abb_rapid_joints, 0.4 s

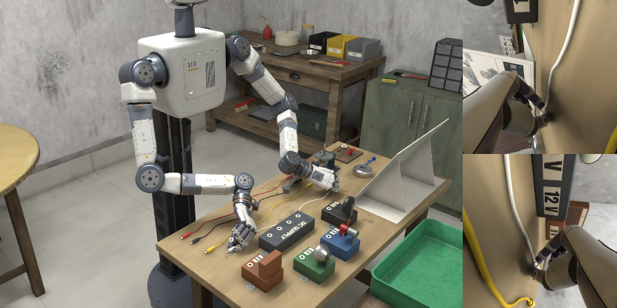R joints 18 15 -60 84 -38 -97 40, 476 -192 11, -1 -79 -61, 100 -5 5, 0, tips 13 36 124, 16 57 125, 6 44 71, -10 40 63, -21 39 57. L joints 20 37 -60 91 -27 -82 44, 502 341 11, 7 79 -61, -100 5 -6, 0, tips 14 -36 124, 16 -58 126, 6 -43 73, -10 -40 65, -21 -39 58. Torso joints 833. Base. Camera 1298 -981 937, -64 62 -46, 70 72 -2
T_ROB_R: MoveAbsJ [18.1,14.5,-59.6,84.5,-37.9,-97.4,40.4], vmax, fine, tool0;
T_ROB_R: g_MoveTo 0.0;
T_ROB_R: Set_thumb [13.4,36.5,124.3];
T_ROB_R: Set_index [15.8,57.3,125.4];
T_ROB_R: Set_middle [6.2,43.9,71.5];
T_ROB_R: Set_ring [-9.6,40.3,63.2];
T_ROB_R: Set_little [-20.9,39.3,57.1];
T_ROB_L: MoveAbsJ [19.7,37.1,-60.3,91.3,-26.8,-82.0,44.0], vmax, fine, tool0;
T_ROB_L: g_MoveTo 0.0;
T_ROB_L: Set_thumb [13.6,-36.2,124.2];
T_ROB_L: Set_index [15.7,-57.9,125.9];
T_ROB_L: Set_middle [6.3,-43.5,73.1];
T_ROB_L: Set_ring [-9.7,-40.3,64.8];
T_ROB_L: Set_little [-21.4,-39.2,58.3];
Set_torso [832.5];
Set_base [0.0,0.0,0.0];

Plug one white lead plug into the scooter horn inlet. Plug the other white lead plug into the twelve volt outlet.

T_ROB_R: MoveAbsJ [17.9,15.0,-58.5,86.6,-37.4,-97.8,41.0], vmax, fine, tool0;
T_ROB_R: Set_thumb [16.4,51.6,119.1];
T_ROB_R: Set_index [18.8,42.2,119.4];
T_ROB_R: Set_middle [6.3,44.0,66.7];
T_ROB_R: Set_ring [-9.6,40.2,58.4];
T_ROB_R: Set_little [-20.9,40.3,53.8];
T_ROB_L: MoveAbsJ [20.0,38.2,-60.0,93.1,-25.0,-82.5,45.4], vmax, fine, tool0;
T_ROB_L: Set_thumb [17.4,-57.3,115.7];
T_ROB_L: Set_index [19.6,-35.5,116.3];
T_ROB_L: Set_middle [6.3,-43.5,68.9];
T_ROB_L: Set_ring [-9.6,-40.2,60.6];
T_ROB_L: Set_little [-20.8,-39.2,54.7];
Set_torso [831.1];
Set_base [0.0,-0.1,0.0];
